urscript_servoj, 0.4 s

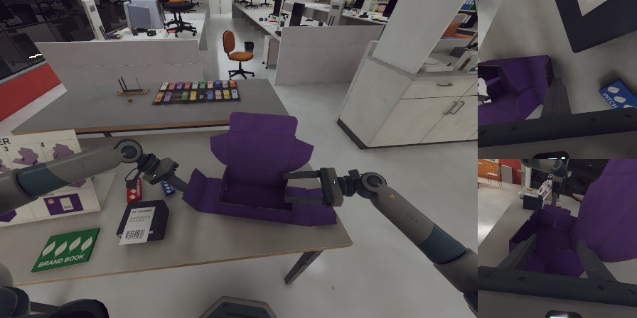R joints 27 47 -38 103 -57 57 -79, 530 -114 865, 2 97 -23, 100 0 9, 88. L joints 50 66 -63 115 98 -61 36, 500 245 814, 3 -60 -80, 4 80 -60, 0. Torso joints 653. Base. Head 7 44. Camera 131 13 1382, 71 9 -70, 12 -99 0
servoj([0.4785, 0.8178, -0.6556, 1.7973, -0.9932, 0.9923, -1.3724]) # right
rq_move(80) # right
servoj([0.8758, 1.1444, -1.1072, 2.0032, 1.7185, -1.0580, 0.6352]) # left
rq_move(255) # left
set_torso([0.653])
set_base([0.000, 0.000, 0.0000])
set_head([0.1243, 0.7756])

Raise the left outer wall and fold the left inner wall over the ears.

servoj([0.4636, 0.8129, -0.6637, 1.8009, -1.0218, 0.9711, -1.3844]) # right
rq_move(79) # right
servoj([0.9782, 1.1005, -1.1110, 2.2241, 1.4284, -1.1266, 0.9571]) # left
set_torso([0.652])
set_base([0.000, 0.000, -0.0004])
